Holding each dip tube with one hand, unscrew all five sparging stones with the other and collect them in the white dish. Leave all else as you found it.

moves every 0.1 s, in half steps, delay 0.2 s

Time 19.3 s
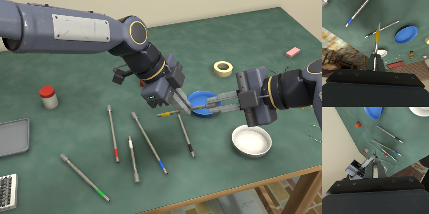C544 R525621375422554531534579449011e560580279 L514630380554584497528485595006e429545335

hold
hold
R500496500499500502510
R500496500499500502508
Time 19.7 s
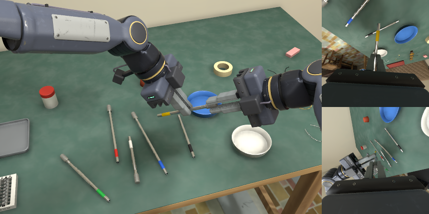C544 R525621375422554532541583461011e560581279 L514630380554584497528485595006e429545335

hold
R499496497
hold
hold
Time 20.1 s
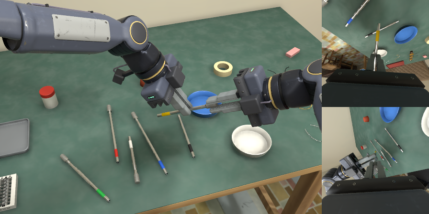C544 R525620375421553531540583461019e560581279 L513630380554584497528485595006e429545335

R496498498494506504500
R496500498460528515500e498498504
R496500498423552529500
R496498498404564538500
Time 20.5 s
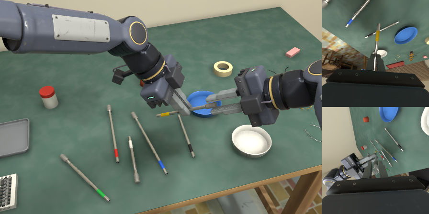C544 R525620375421553532533580450019e560580279 L513630380554584497528485595006e429545335

R496498498400566541500
R496498498401566539500
R498498499401566539500
R498496499401568539500
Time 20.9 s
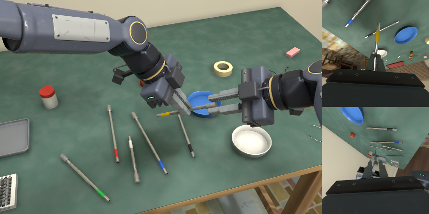C544 R525621375421553532482529406019e558575280 L514630380554584497528485595006e429545335

R496498498399568540500
R496498498401566539500
R496500498400568541500
R496498498400568541500
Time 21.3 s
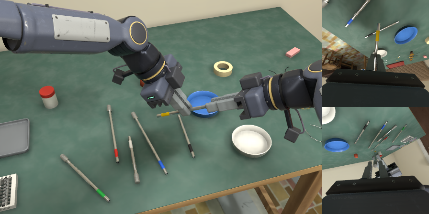C544 R525620375421553532442455432019e556569282 L514630380554584497528485595006e429545335

R496498498401566539500
R496498498401566539500
R498498499403566540500
R496498498400566541500
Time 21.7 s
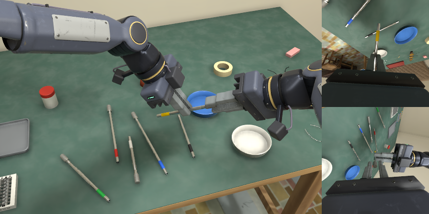C544 R525620375422553532450415519019e552565284 L514630380554584497528485595006e429545335

R496500498399568540500
R496498498400568541500
R498498499401566539500
R498498499400566541500
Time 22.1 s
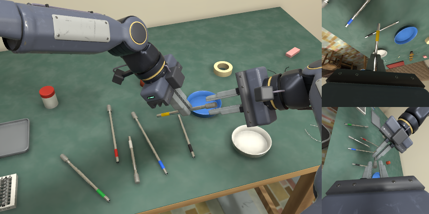C544 R525621375422553532492440580019e549561286 L514630380554584497528485595006e429545335

R496500498401566539500
R497500497401568539500
R496498498401566539500
R498498499401566539500
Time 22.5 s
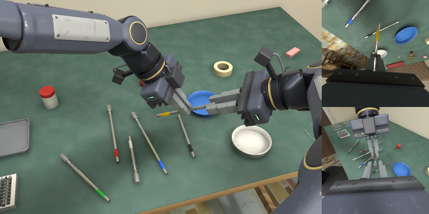C544 R525621375421553532543510590019e545558289 L514630380554584497528485595006e429545335

R496498500400568541500
R498498499401568539500
R496498498401568539500
R496500498399568540500
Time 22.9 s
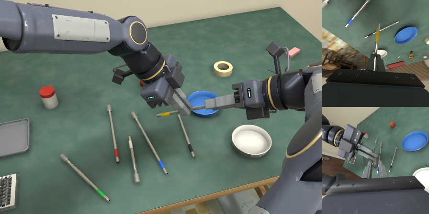C544 R525621375421553532561572533019e541557291 L514630380554584497528485595006e429545335

R496500498406562539481
R499500497439540523500
R499498497477516507500
hold
